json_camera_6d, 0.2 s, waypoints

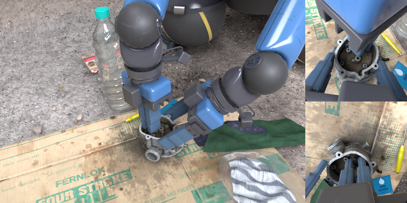R -4 47 629, 9 78 62, -65 -42 63, 10. L 36 56 625, -70 47 53, 16 -62 76, 76. Camera 491, -9 -78 -62
{"right": {"position": [-0.004, 0.047, 0.629], "rotation": [-0.751, 0.459, -0.476, -0.655, -0.420, 0.628], "gripper": 0.010}, "left": {"position": [0.036, 0.056, 0.625], "rotation": [-0.693, -0.624, -0.362, 0.163, -0.624, 0.765], "gripper": 0.076}}

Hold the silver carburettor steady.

{"right": {"position": [-0.002, 0.048, 0.627], "rotation": [-0.959, 0.233, -0.159, -0.268, -0.577, 0.772], "gripper": 0.010}, "left": {"position": [0.036, 0.056, 0.625], "rotation": [-0.694, -0.624, -0.360, 0.164, -0.623, 0.764], "gripper": 0.066}}
